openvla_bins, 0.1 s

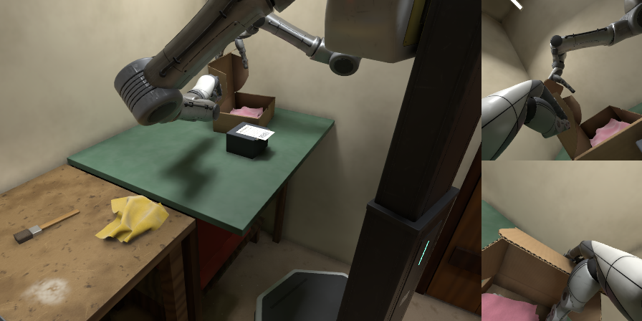R -38 -389 1292, -7 85 52, -90 -28 34, 104, tips 9 -10 133, 25 112 135, 7 113 136, -11 113 131. L -79 -238 1167, 25 11 96, -20 98 -6, 0, tips 17 -41 134, 18 -56 136, 7 -47 81, -11 -43 71. Base. Camera 1350, 3 -87 -50

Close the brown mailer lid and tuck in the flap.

128 128 128 127 127 128 254 128 128 128 128 128 128 128 128 128 128 128 128 127 125 132 128 128 128 0 128 126 127 129 132 127 128 128 128 128 128 128 128 128 128
